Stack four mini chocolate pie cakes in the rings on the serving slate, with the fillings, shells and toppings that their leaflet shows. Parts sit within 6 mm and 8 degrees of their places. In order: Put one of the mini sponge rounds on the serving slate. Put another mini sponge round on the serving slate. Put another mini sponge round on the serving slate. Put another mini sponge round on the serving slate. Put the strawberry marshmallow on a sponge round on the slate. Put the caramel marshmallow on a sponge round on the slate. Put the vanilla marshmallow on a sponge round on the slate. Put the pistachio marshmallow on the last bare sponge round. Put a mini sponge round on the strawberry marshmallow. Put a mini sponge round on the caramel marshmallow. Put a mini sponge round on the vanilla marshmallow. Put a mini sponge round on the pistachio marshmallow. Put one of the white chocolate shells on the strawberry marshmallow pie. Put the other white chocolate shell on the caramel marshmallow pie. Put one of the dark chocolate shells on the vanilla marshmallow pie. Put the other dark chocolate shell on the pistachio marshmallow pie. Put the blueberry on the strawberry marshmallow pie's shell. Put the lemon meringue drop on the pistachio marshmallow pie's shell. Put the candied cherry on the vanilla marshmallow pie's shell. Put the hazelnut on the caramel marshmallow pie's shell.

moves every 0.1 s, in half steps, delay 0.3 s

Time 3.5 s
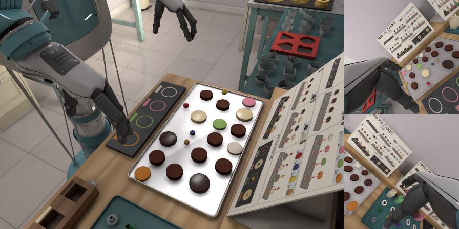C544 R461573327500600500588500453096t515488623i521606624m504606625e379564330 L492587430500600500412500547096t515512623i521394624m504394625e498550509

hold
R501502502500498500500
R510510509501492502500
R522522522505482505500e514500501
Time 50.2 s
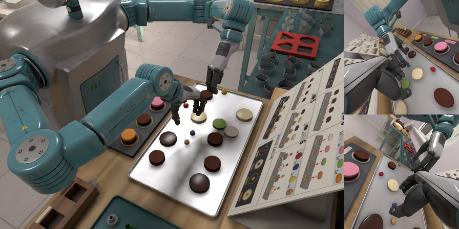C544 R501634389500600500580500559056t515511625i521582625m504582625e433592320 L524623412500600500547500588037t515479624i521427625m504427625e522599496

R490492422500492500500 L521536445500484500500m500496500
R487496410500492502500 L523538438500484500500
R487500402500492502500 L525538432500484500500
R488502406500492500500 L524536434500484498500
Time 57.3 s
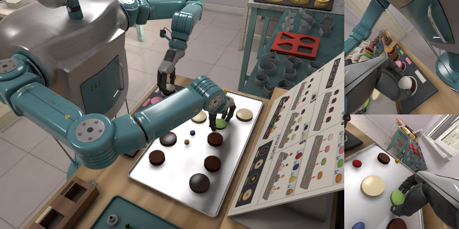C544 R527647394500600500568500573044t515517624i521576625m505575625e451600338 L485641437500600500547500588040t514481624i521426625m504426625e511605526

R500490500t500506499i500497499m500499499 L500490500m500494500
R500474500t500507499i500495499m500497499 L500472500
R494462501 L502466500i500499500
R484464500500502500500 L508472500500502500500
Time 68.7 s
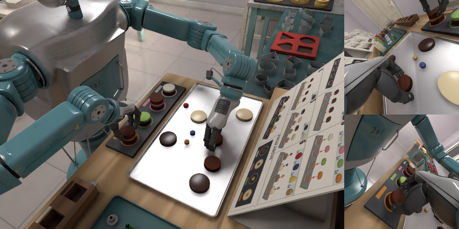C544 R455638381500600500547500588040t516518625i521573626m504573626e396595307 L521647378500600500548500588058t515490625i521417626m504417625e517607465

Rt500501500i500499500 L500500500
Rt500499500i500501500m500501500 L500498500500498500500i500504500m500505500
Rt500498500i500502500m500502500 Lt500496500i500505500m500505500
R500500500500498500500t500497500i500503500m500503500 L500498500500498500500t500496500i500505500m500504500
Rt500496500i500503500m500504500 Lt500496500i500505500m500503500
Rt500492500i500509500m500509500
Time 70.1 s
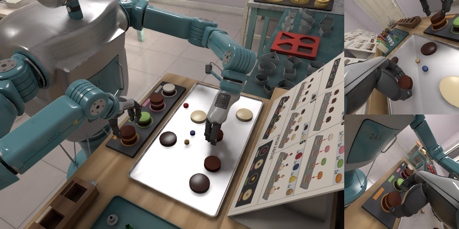C544 R456633380500600500545500589058t515510625i522584626m504583626e398592307 L520640379500600500547500588039t515481624i521427625m504427625e518604467

R591494464500482500500 L447470584e514492588
R600498460500482500500 L442480595t500499500i500501500
R602502459498482500500 L439484599
R604508459499480498500e580502534 L437490600
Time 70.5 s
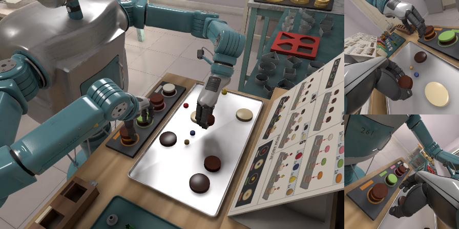C544 R471630374499600500536500593058t515510625i522584626m504583626e409593309 L512633392500600500547500588039t515481625i521427625m504427626e522602481

R604512459499480498500 L437494600t500499500
R602516459498482500500 L437498600i500500499
R602524459498482500500 L437502600
R593528463499482498500 L443504591
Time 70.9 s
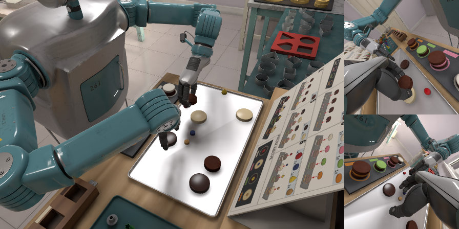C544 R493631365500600501522499597058t515510625i522584626m504583626e426594316 L500631412501600499547500588039t515481625i521427625m504427626e521602501

R575530469499484498500 L451506577i500500501
R555526478496488499500 L464508557t500499500
R534520486496492499500 L477506536
R518512492 L487504520
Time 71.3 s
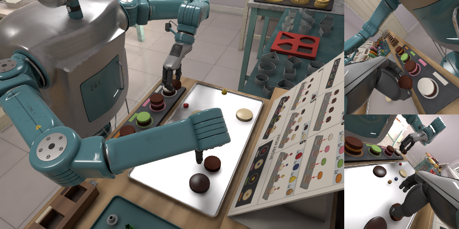C544 R511637357500600501510499600058t515510625i522584626m504583626e443596329 L488631431500600499547500588040t515482625i521426625m504427626e515602519

R507506496 L494502509
R502502499
hold
hold
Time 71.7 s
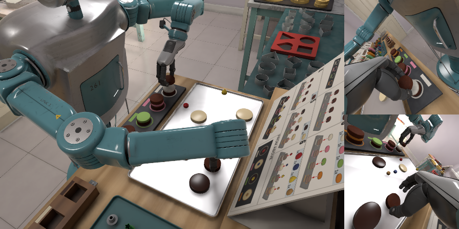C544 R516640355500600500506500600058t515510625i522584626m504583626e449596335 L485632437500600500547500588040t515482625i521426626m504427626e513601525

R502520499 L500516500
R502540499 L500532500
R502542499 L500532500e497506505
R500528498e500506500 L500522500
L500510500
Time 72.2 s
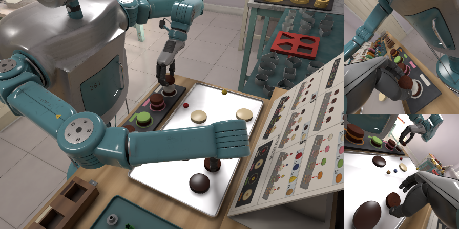C544 R517642355500600500506500600058t515510625i522584626m504583626e449598336 L485635437500600500547500588040t515482625i521426626m504427626e512603525

hold
R500504500
Ri499499499
hold
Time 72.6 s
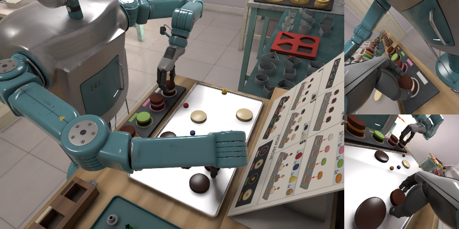C544 R517647355500600500506500600058t515510625i522584626m504583626e449598336 L485638437500600500547500588040t515482625i521426626m504427626e512603526

R500502500t500506500i500496500m500495500 Lt500499500m500500499
R500500500t500505500i500495500 Lt501500500m500501500
R500498498i500495500m500495500 Lt500501500i500499500m500499500
R500498498500502500500t500504500i500495500m500495500 Lt500502500i500498500m500498500
Rt500504500i500495500m500495500 L500500500500498498500t500503500i500497500m500497500
Rt500504500 Lt500503500i500496500m500497500
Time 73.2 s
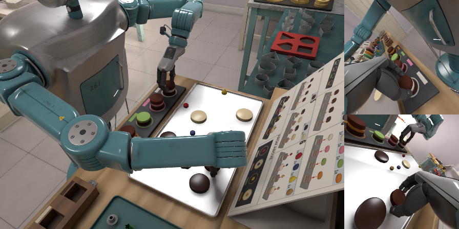C544 R517647355500600500506500600050t515514625i521579625m504579625e449598336 L485638437500600500547500588040t516482625i521426626m504427625e512603526

Ri500498500m500499500 Lt500508500i500492500m500491500
Rt500506499i500496499m500499499 Lt500509500i500489500m500489500
R500490500500502500500 L500490500i500492500
R500472500t500507499i500495500m500497500 L500472500
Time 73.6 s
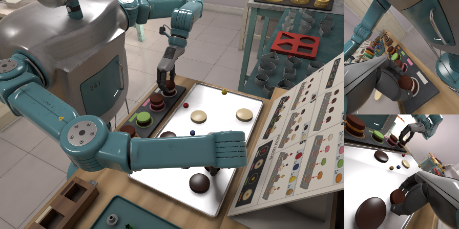C544 R517647355500600500507500600042t515517625i521575625m504574625e449598335 L485638437501600500547500588047t515485625i521422626m504424625e512603526

R497462503500500500500i500495500 L507466496
R489464510500498500500i500494499 L517472490500502502500
R479470518i500495499 L533482483
R467468527t501504499i500497499 L551486475
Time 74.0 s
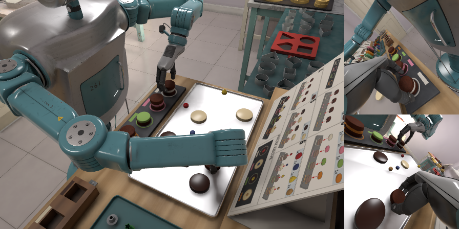C544 R517643355500600500508500600040t515519624i521574625m504574625e449596335 L485635437501600500547500588065t515493625i521413626m504414625e512601525

R449468541500502500500t501503500i500498500 L568490467
R436472552e450494451 L580492458
R428478559502504500500t500502500i500498500e451494455 L587494453500500498500
R425484562t500501500i500499500m500500499e456496463 L591498454
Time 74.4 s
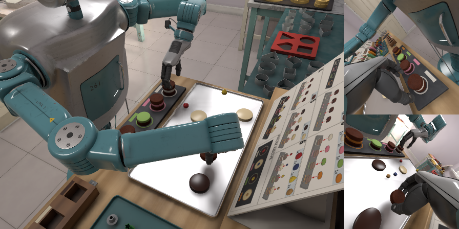C544 R511636360500600500507500600038t515519624i521573625m504572625e442595328 L493631432500600500547501588065t515494625i521413626m504413625e515601520

R423488562501504502500 L591504454
R423492564 L591506454
R425494564502504500500 L591508454e514496440
R425498564m500500501 L589512454e513494435
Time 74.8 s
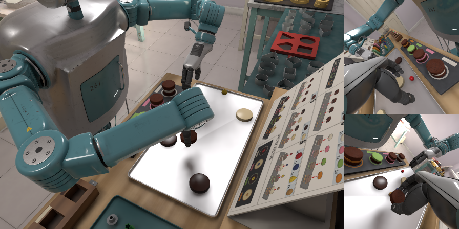C544 R497632372501600499510501600039t516519625i521573626m504572625e433594320 L511630423500600500548500588065t515494625i521413626m504413625e519602509

R423502562502502500500 L589518454e511496431
R425504562501502502500 L589524454e508498426
R431504557501504502500 L582526460e503496427
R441506550 L568528467
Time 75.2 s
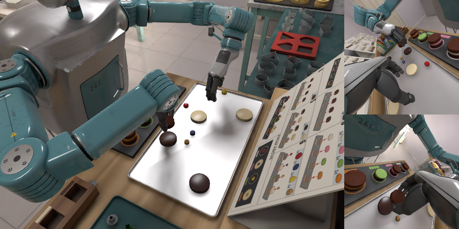C544 R481631385501600499512501599039t516519625i521573626m504573625e427593316 L530632413499600500548500588065t515494625i521413626m504413625e522602495

R457506535502502500500 L547524474
R474506523 L530518485
R487504513 L518510492
R494500507
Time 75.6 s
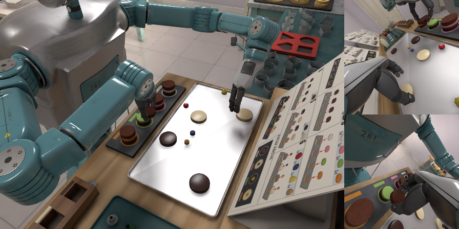C544 R468632397500600499514501599039t516519625i521573626m504573626e426593316 L545638405499600500548500588065t515494625i521413626m504413625e522602481

R498500501 L502502499
hold
R500500500
hold
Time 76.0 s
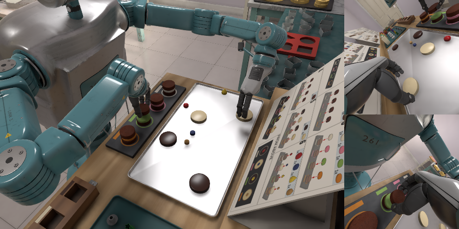C544 R465632399500600500514500599039t516519625i521573626m504573626e426593316 L548639403500600500548500588065t515494625i521413626m504413625e521601479

hold
R500516502 L500522500
R500530502 L500540502
R500532500 L500542500
R500522500 L500528500
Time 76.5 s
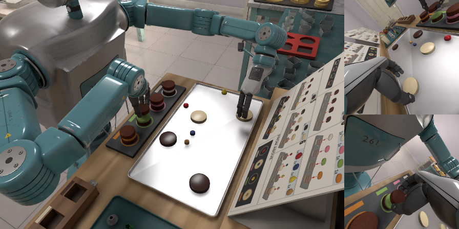C544 R465633399500600500514500599039t516519625i521573626m504573626e426594316 L548641403500600500547500588065t515494625i521413626m504413625e521602479

L498514500
hold
R500500500
Li500500499
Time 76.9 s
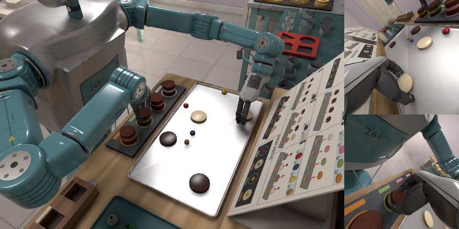C544 R465638399500600500514500599039t516519625i521573626m504573626e425596316 L548647403500600500547500588065t515494625i521413626m504414625e521605479

hold
Rt500501500i500499500 Lt500496500i500503500m500505500
Rt501500500i500499500 Lt500490499i500506500m500510500
Rt500499500i500501500m500501500
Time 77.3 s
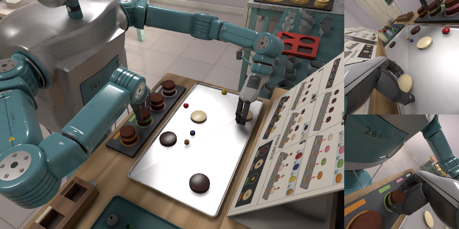C544 R465638399500600500514500599039t516519625i521573626m504573626e425596316 L548647403500600500547500588065t515494625i521414625m504414625e521606479

Rt500498500i500502500m500502500 L502502500t500496500i500505500m500505500
R500500500500498500500t500497500i500503500m500503500 L502502500500498500500t500502500i500505500m501500500
Rt500497500i500503500m500504500e502492500 Lt500499500i500501500
Rt500492500i500508500m500509500 Lt500494500i500502500m500502500
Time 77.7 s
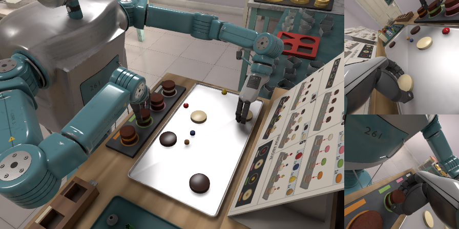C544 R465638399500600500514500599041t516517625i521574626m504574626e425596316 L548647403500600500547500588052t515487624i521419625m504421625e521606479

Rt500490500i500511500m500511500 L500502500502498500500t500492500
R500490498t500493500 L500492500i500503500m500503500
R500474498 L500474500t500493500i500504500m500504500
R506466501 L500464500
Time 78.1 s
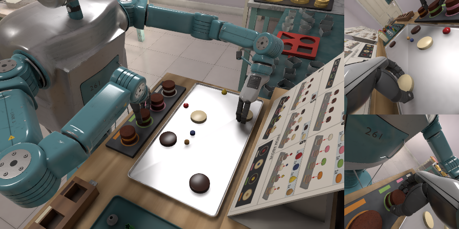C544 R465638399500600500513500599057t516510625i521582626m504582626e426595316 L548647403500600500546500589051t515486624i521421625m504421625e521606479

R516470504500502500500 L500472502500504500500m500504499
R534478504 L500480502
R552484504 L497480503
R568490506 L494474507
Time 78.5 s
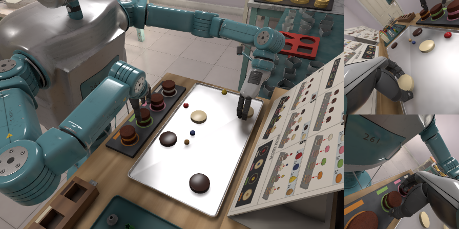C544 R466633400500600500514500599065t516507625i521587626m504587626e427593316 L548642403500600500547500588050t515486625i521421626m504421626e521603479

R583496508 L493470511e504482517
R593502508 L492470517t501493499
R595508508e553500546 L489474522
R592514510e550502547 L485482527
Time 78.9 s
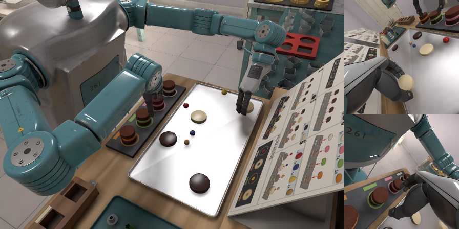C544 R480630400499600500514500599065t516507625i521587626m504587626e435592322 L547637405500600500547499588050t515486625i521422626m504422625e522601481

R590522509e548508551 L483488529
R581532507e540514547 L483498529
R567534506 L486502523
R547530503 L489506518
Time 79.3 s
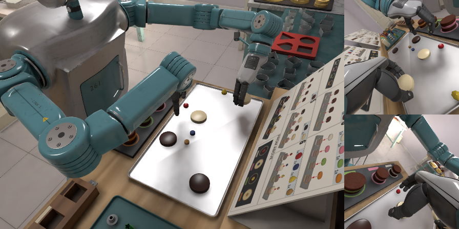C544 R499633402499600500514500599065t516507625i521587626m504587626e446594331 L544633410500600500547499588050t516486625i521421626m504422625e522600488

R529522501 L493506511
R514512501
R506506501 L498502501
hold
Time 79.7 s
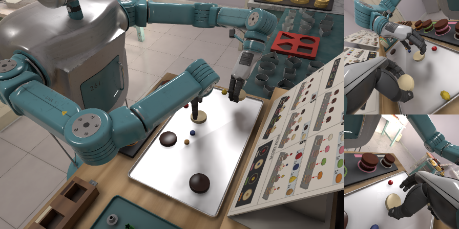C544 R510639403499600500514500599065t516507625i521587626m504587626e451596338 L542633414500600500547500588050t516486625i521421626m504422625e522601493

hold
hold
R500520498
R502538499
R500540498
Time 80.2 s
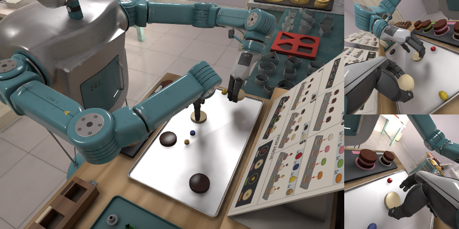C544 R510640403500600500514500599065t516507625i521587626m504587626e452597339 L542634414500600500547500588050t516486625i521421626m504422625e522601493

R500528500
L500500500
hold
R500502500
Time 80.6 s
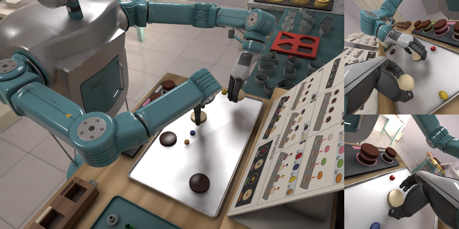C544 R511646403500600500514500599065t516507625i521587626m504587626e451601339 L542634414500600500547500588050t516486625i521421626m504422625e522601493

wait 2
Rt499505500i500496500m500494500
Rt499510500i500490500m500490500
R500500500t500501500i500498500m500497500
Rt500504500i500498500m500499500
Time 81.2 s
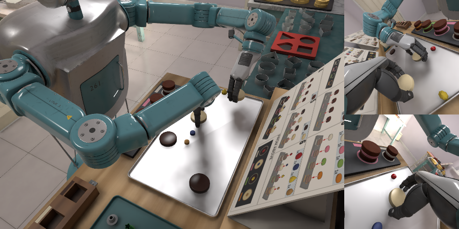C544 R511647403500600500514500599063t515508625i521586626m504586625e451601339 L542634414500600500547500588050t516486625i521421626m504422625e522601493

R500500500500498500500t501506499i500497499m500499499
hold
Rt500506499i500496499m500497499
R500498500t500506499i499495500m500497500
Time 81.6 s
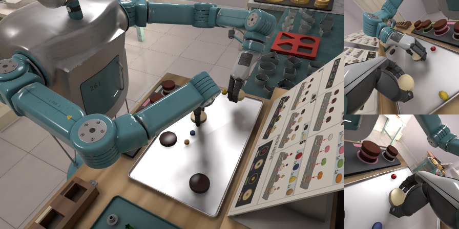C544 R511647403500600500514500599052t515514625i521581626m504581625e451601339 L542634414500600500548500588050t516486625i521421626m504422625e522601493

R500482500
R500464500 L498498500
R495460497i500496500 L485496501
R485464494500502500500 L468492503
R466464486e479474468 L448488504
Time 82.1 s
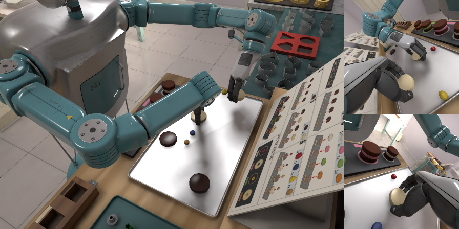C544 R511645403500600500514500599050t515515624i521580625m504579625e452599339 L542634414500600500547500588050t516486625i521421626m504422625e522601493

R450462478 L429486504
R429464471 L409486503
R416468465 L396490504
R408476462 L392492505
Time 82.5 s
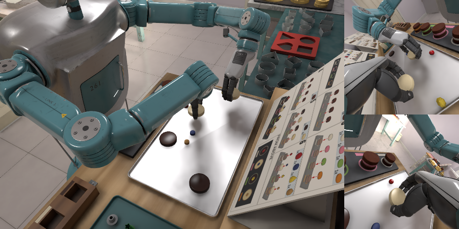C544 R506637401500600500514500599050t515515624i521580625m504579625e447595333 L534632415500600500547499588050t516486625i521421626m504422625e521601498

R405484461 L390494504e497496522
R403490460500500502500 L390496504
R403494460e416494449 L390498504
R405498461e410494454 L390502504
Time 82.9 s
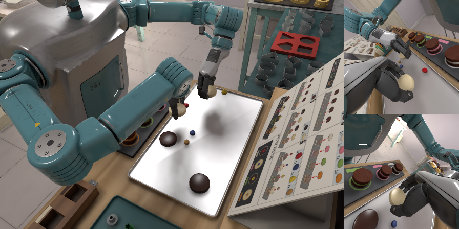C544 R488631394501600500515500599050t515515624i521580625m504579625e434593321 L513630416501600500547499588050t516486625i521421626m504422625e520602504

R407502461 L392504503
R420506466 L409508503
R435508472 L427508503
R455508481 L450506502
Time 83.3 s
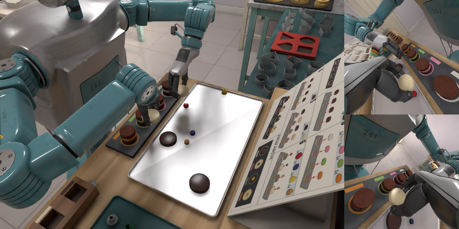C544 R468630386501600500515500599050t515515624i521580625m504579625e415593311 L490630417501600500547499588050t516486625i521421626m504422625e520601503

R474506490 L469504501
R489502495 L485502501
R497500497 L496502501
hold
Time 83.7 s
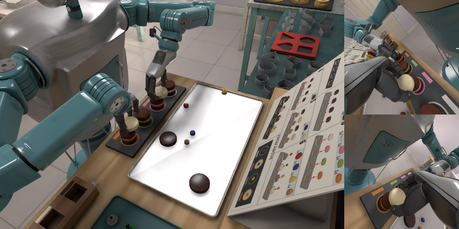C544 R456631381500600500515500599050t515515624i521580625m504579625e404594308 L476631418500600500547500588050t516486625i521421626m504422625e521602499

hold
R500502500 L500500500
hold
hold
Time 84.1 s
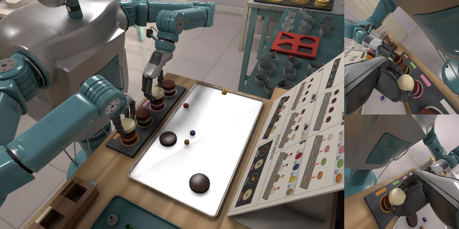C544 R455631380500600500515500599050t515515624i521580625m504579625e404594308 L475631418500600500547500588050t516486625i521421626m504422625e521602499

R498516500 L500516500
R498530500t499506500m501497500 L500532500
R498530500 L500532500
R500520500 L500522500498500500500
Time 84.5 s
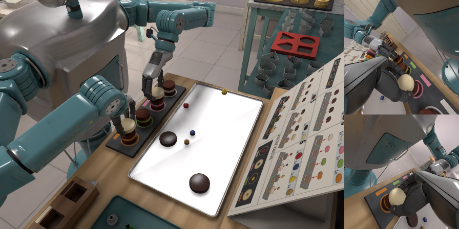C544 R455632380500600500515500599050t515515624i521580625m504579625e403594308 L475632418500600500547500588050t516486625i521421626m504422625e521603499

R500510500
R500504500
hold
hold
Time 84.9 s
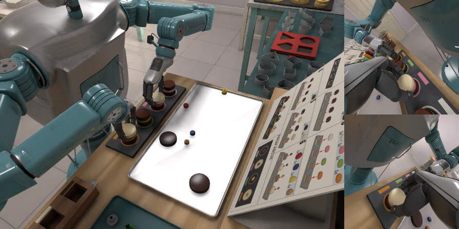C544 R455637380500600500515500599050t514514624i521580626m504579625e403596308 L475637418500600500547500588050t516486625i521421626m504422625e520606500

Rt500505500i500497500m500498500 Lt500495500i500503500m500502500
Rt500502500i500499500m500499500 Lt500498500i500501500m500501500
R500500500500502500500t500499500i500501500m500501500 Lt500501500i500499500m500499500
Rt500499500i500502500 L500502500500498500500t500501500m500499500
Rt500498500i500502500m500502500 Lt500502500i500498500m500498500
Rt500498500i500503500m500503500 Lt500502500i500497500m500497500
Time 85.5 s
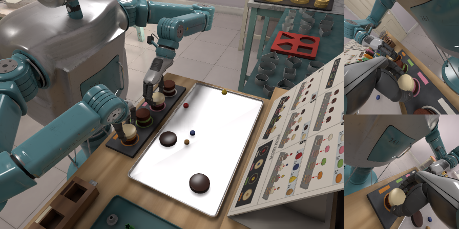C544 R455637380500600500515500599051t514513625i521580626m504579626e402596308 L475637418500600500547500588051t516487625i521421626m504421626e520606500

R500500500500502500500t500494500i500505500m500506500 Lt500505500i500494500m500494500
R500498500m500506500 L500496500500498500500t500505500i500494500m500494500
R500482500t501496500 L500480500
R502466499 L500466500500500500500
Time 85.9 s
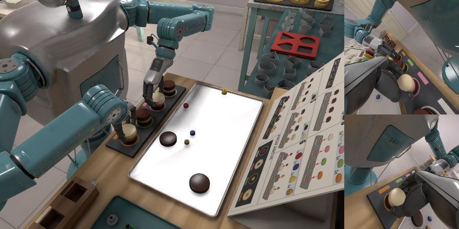C544 R455637380500600500516500599058t514511625i521584626m504583626e402596308 L475637418500600500547500588058t516490625i521417626m504417626e520606500

R511466490500502500500 L501468494500502500500
R525476481500504500500e504484499 L504476484500504500500
R542484469500510500500 L509484469
R557488458500518500500 L512486458
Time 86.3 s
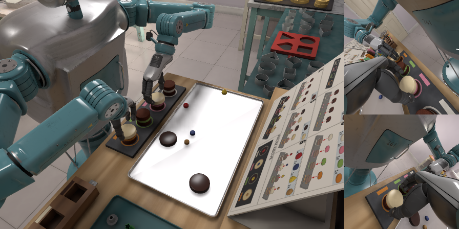C544 R455632380500600500517500599065t515507625i521586626m504587626e403594308 L475632418500600500546500589065t516493625i522413626m504413626e521603499

R572490447500522500500 L515492446
R583496438500524500500 L517496436e503492445
R588502435500524500500 L520502433e501494445
R588506435499524498500 L518506432e499498444
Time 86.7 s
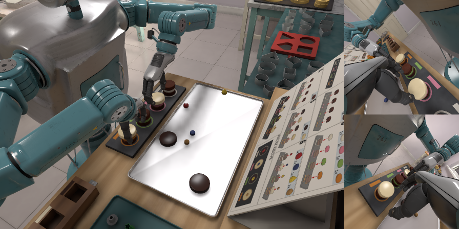C544 R467629371500600500528500596065t515507625i521586626m504587626e405593308 L477629409500600500548500588065t516493625i522413626m504413626e522602491

R588510435499522498500 L518512434
R588516435498522500500e538500511 L518516434
R585522436498524500500e540500514 L517524436
R583528438499524498500e541506516 L516530442
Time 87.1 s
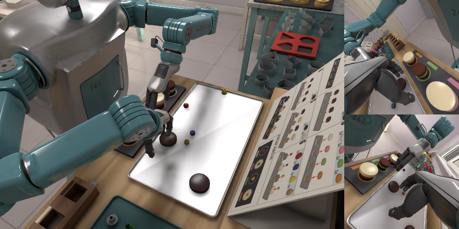C544 R485630358500600501543500590065t515507625i521586626m504587626e412594310 L481631395500600500548500588065t516493625i522413626m504413626e521601479

R570532447499522498500e535510517 L513530454
R555532460499518498500 L510528465
R535526473499512498500 L507522479
R520520484498508500500 L503514486
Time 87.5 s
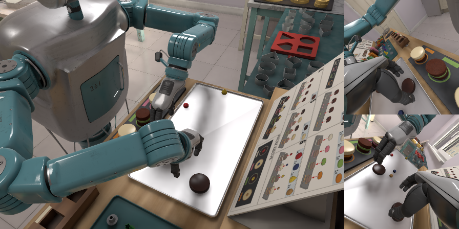C544 R501635345500600501557500582065t515507625i521586626m504587626e420595313 L484636383500600500548500588065t516493625i522413626m504413626e519604470

R510510492 L501508494
R504504499
hold
hold
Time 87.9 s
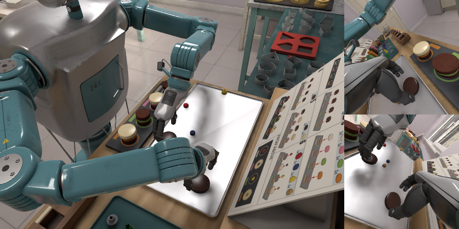C544 R506639341500600500562500578065t515507625i521586626m504587626e423596315 L485639380500600500548500588065t516493625i522413626m504413626e518605467

hold
R500520500 L500522500
R500538500 L500540502
R500540500 L500542502
R500526500 L500526500
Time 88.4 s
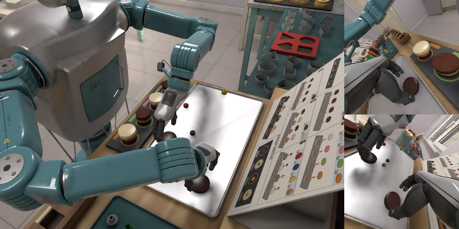C544 R506640341500600500562500578065t515507625i521586626m504587626e423597315 L485640380500600500548500588065t516493625i522413626m504413626e518606468

R500514500 L500514500
hold
hold
Rt500505500i500495500m500494500 L500502500t499495500i500505500m500506500
